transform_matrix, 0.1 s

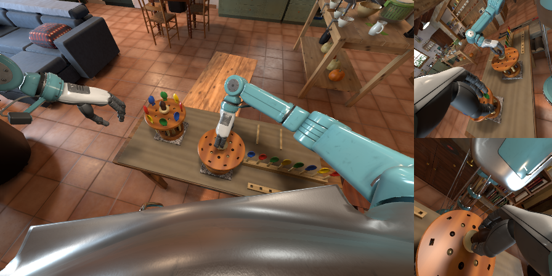R 385 -115 258, 0 1 -100, -83 55 0, 32, tips 15 23 124, 21 70 125, 4 71 125. L 408 249 425, 0 0 -100, -39 92 0, 28, tips 15 -25 125, 22 -68 126, 4 -68 125. Base. Camera 87 -9 782, 52 -7 -85, -13 -99 0
right matrix: -0.554 -0.833 -0.003 0.385 -0.833 0.554 0.005 -0.115 -0.003 0.005 -1.000 0.258; gripper: 0.032; thumb: 0.015 0.023 0.124; index: 0.021 0.070 0.125; middle: 0.004 0.071 0.125
left matrix: -0.921 -0.389 0.001 0.408 -0.389 0.921 -0.001 0.249 -0.001 -0.001 -1.000 0.425; gripper: 0.028; thumb: 0.015 -0.025 0.125; index: 0.022 -0.068 0.126; middle: 0.004 -0.068 0.125
base: 0.000 0.000 0.000

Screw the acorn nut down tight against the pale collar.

right matrix: -0.294 -0.956 -0.004 0.386 -0.956 0.294 0.004 -0.115 -0.003 0.005 -1.000 0.259; thumb: 0.015 0.023 0.125; middle: 0.004 0.070 0.125
left matrix: -0.921 -0.389 0.001 0.407 -0.389 0.921 -0.002 0.249 0.000 -0.002 -1.000 0.425; thumb: 0.015 -0.024 0.125; index: 0.021 -0.068 0.126
